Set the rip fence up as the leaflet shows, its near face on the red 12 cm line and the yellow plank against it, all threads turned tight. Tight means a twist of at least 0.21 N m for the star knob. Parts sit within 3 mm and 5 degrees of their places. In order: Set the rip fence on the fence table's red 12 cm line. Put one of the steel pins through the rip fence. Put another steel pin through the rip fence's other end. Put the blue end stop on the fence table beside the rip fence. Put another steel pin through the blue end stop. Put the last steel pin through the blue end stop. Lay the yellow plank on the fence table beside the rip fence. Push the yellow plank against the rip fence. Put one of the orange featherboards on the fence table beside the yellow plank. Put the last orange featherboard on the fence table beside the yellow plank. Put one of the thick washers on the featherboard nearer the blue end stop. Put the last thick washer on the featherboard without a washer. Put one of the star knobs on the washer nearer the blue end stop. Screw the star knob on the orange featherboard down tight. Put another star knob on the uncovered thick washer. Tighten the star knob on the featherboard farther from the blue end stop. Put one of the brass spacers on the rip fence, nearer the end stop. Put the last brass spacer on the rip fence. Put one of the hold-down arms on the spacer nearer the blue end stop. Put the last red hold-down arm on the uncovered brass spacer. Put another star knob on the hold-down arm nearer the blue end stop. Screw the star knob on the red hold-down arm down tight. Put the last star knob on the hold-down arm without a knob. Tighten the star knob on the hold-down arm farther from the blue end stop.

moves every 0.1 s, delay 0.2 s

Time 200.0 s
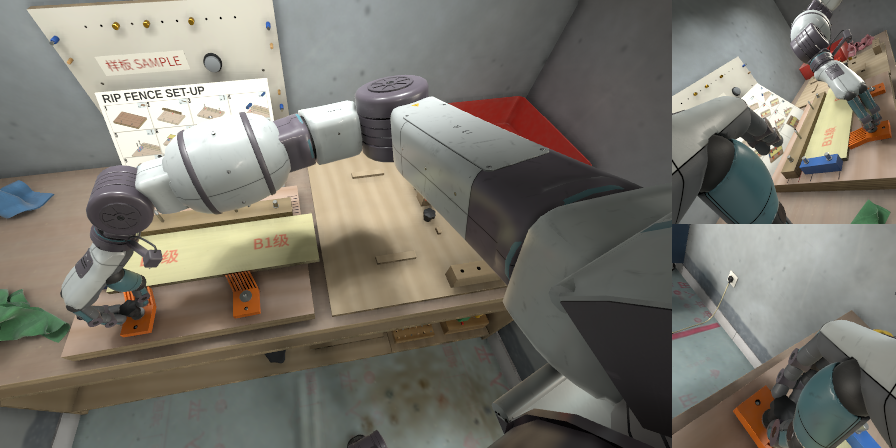C554 R398640303499600499418499442023t522537653i533580655m509580654e523572359 L322603297526594523429534438119t521514652i530370654m506370654e340549177 E473554

hold
R500500500501514499500e505507499
R500501500501527499500t501519494i499490496m499490496
R500501500501533499500t503530490i498485494m499485494
R500501500501535499500t504531489i498485494
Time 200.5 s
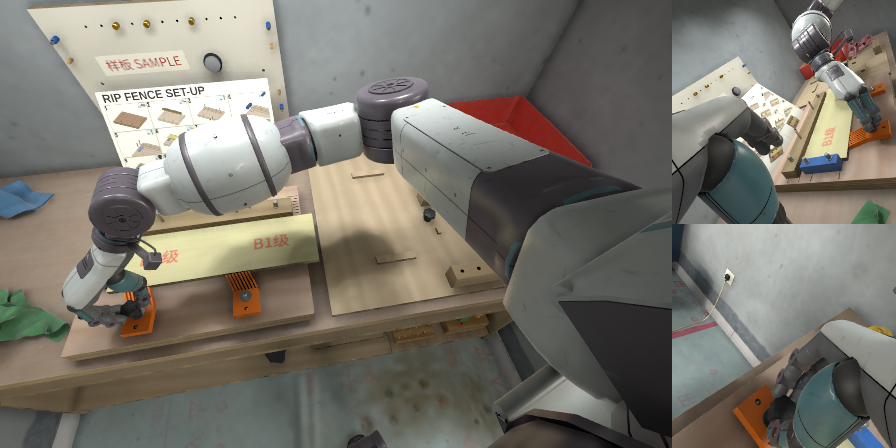C554 R398641303500600500414500449023t521537653i533579655m509580654e524574359 L322603297526594523430534438119t521514652i530370654m506370654e340549177 E473554

R499500500500538500500t504532488i498483494m499483493
R499500500500540501500m499484493
R499501500501545500500
R499500500502551500500t503531489i497485495m499485494e472532476
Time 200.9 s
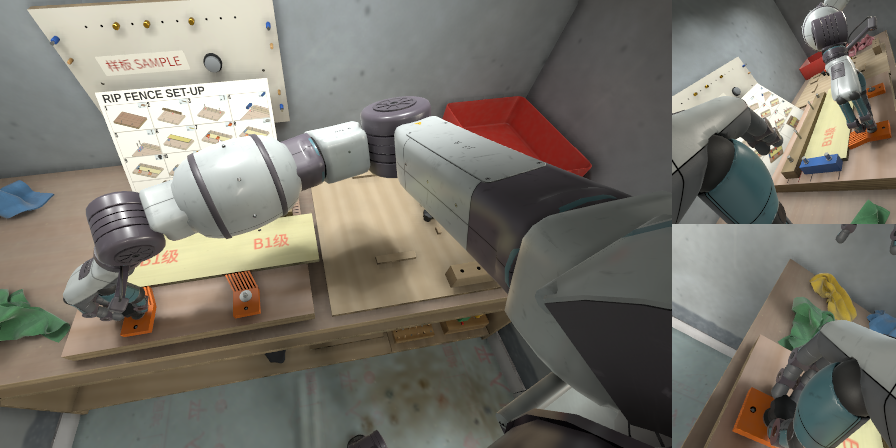C554 R398641303501600500400501491021t521538652i534579654m509580654e526582357 L322603297526594523429534438119t521514652i530370654m506370654e340549177 E473554

R499500499502553500500
R499500500501553499500t502521493i498490497m500490496e457529468
R499500500501554499500t500506498i500497499m501497499
R500500500502544499500t500499500i501500500m501500500e461521467
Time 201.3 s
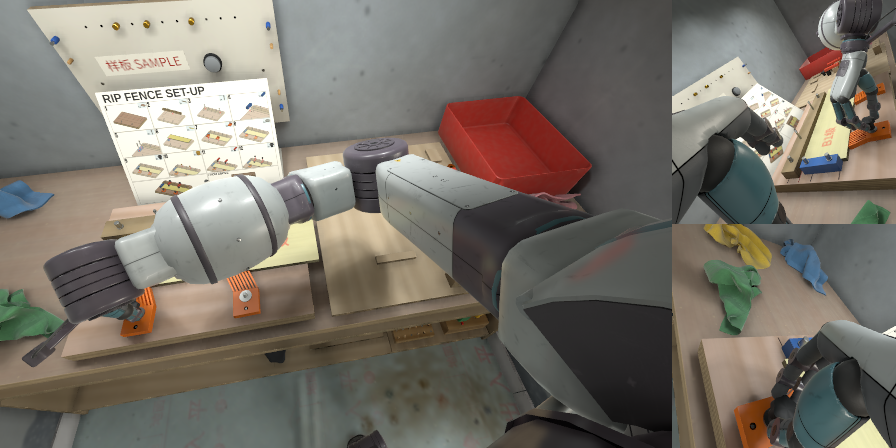C554 R397641302500600499423501564021t522537653i533579654m508579654e517596347 L322603297526594523429534438119t521514652i530370654m506370654e340549177 E473554

R500500500502504499500i501501500m500501500
R500501500502465499500i500501500m500501500e525478527
R502500501501447500500t501500500i500501500
R502500502499444500500t500498500i500503500m500503500e544467536
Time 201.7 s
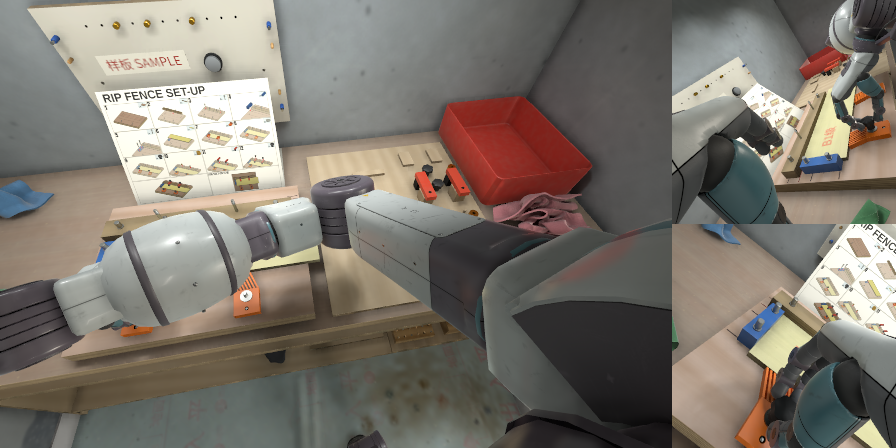C554 R397640302499600499468501595025t522535653i534580654m509581654e506603337 L322603297526594523429534438119t521514652i530370654m506370654e341549177 E473554

R501500501499446500500t499495500i500505500m500505500
R500499500499448500500i499506500m500505500e531466525
R500500500498453500500i499504500m500502500
R499498502497459501500i500501500
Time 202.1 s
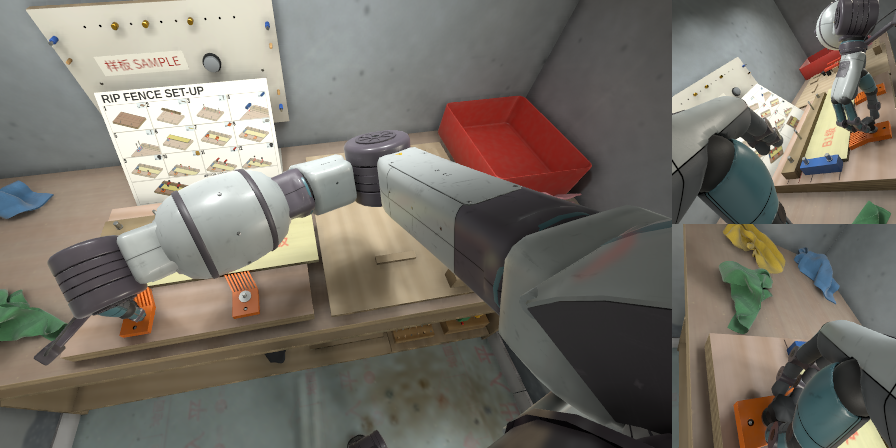C554 R397641302501600501408501539031t522532653i534583654m509584654e520590351 L322603297526594523429534438119t521514652i530370654m506370654e340549176 E473554

R500500501497462501500e502468513
R500499502498465500500e493463511
R499498502499467500500
R498498501499467500500
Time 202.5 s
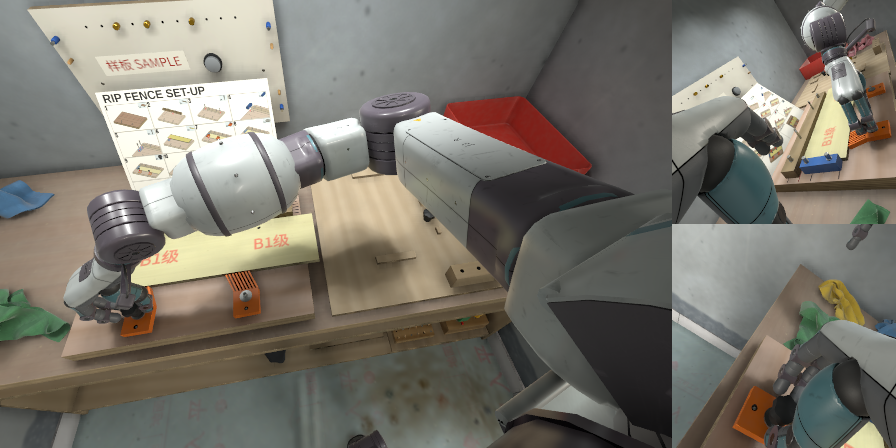C554 R398641302501600501403501477036t522530653i534587654m509586654e525576358 L322603297526594523430534438119t521514652i530370654m506370654e340549177 E473554

R499501500498466500500t499503500i500498500m500498500
R499499500498465500500t499507500i500495500m500494500e482515491
R499499500499464500500t500504500i500492500m500496500e479531484
R499500500500461499500t500504500i500497500m500496500e472532479
